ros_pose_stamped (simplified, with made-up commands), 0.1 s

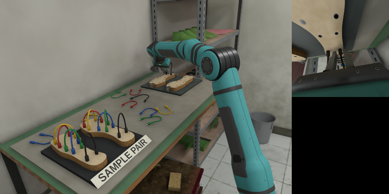R 786 -545 61, 3 -60 -80, 100 6 0, 22. Camera 47 670 490, 56 -73 -39, -81 -58 -6
pose: {position: {x: 0.7864, y: -0.5452, z: 0.0606}, orientation: {x: 0.651, y: 0.691, z: -0.216, w: 0.228}}
gripper: {position: 0.0221}

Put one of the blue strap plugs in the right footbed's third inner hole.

pose: {position: {x: 0.7863, y: -0.5415, z: 0.0637}, orientation: {x: 0.651, y: 0.691, z: -0.216, w: 0.228}}
